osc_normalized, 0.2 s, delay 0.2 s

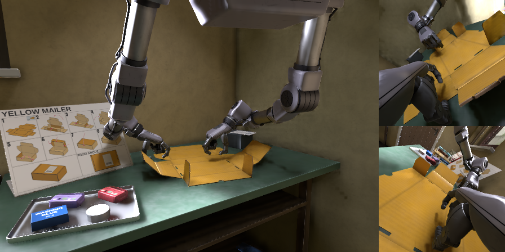R 406 -65 807, 0 12 -99, 2 99 12, 25, tips 15 19 109, 23 75 110, 5 44 74, -11 40 66, -27 38 59. L 477 169 794, -1 -13 -99, 3 99 -13, 26, tips 16 -18 108, 23 -75 109, 5 -44 74, -11 -40 66, -27 -38 59. Base. Camera -532 334 1109, 94 -29 -17, -30 -95 -3

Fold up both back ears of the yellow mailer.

[0.095, -0.251, -0.010, 0.000, 0.000, 0.000, 0.47, 0.000, 0.000, 0.000, 0.000, 0.000, 0.000, 0.000, 0.000, 0.000, 0.000, 0.000, 0.000, 0.000, 0.000, 0.000, 0.000, 0.000, 0.000, 0.000, 0.000, 0.000, 0.45, 0.000, 0.000, 0.000, 0.000, 0.000, 0.000, 0.000, 0.000, 0.000, 0.000, 0.000, 0.000, 0.000, 0.000, 0.000, 0.000, 0.000, 0.000]
